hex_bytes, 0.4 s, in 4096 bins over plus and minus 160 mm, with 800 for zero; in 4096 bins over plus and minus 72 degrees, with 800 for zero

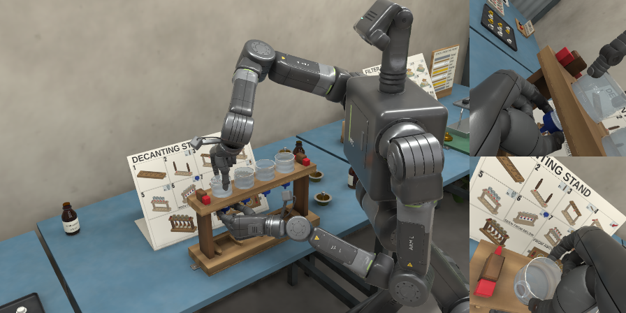R -66 655 1146, 0 100 0, -36 0 93, 33, tips 15 14 124, 15 79 125, 7 45 63, -10 43 56, -22 42 50. L -59 746 1139, -60 1 80, 80 -1 60, 14, tips 17 -26 124, 16 -65 125, 7 -45 63, -10 -43 56, -22 -42 51. Base. Camera 910, -2 45 89, 100 4 0

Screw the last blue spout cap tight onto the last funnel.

7FA7FE8108017F8B17D207FE7DE80E80881D80B8008008008008008008008008008007F7814800800800FFF800800800800800800800800800800800800800800800800800800
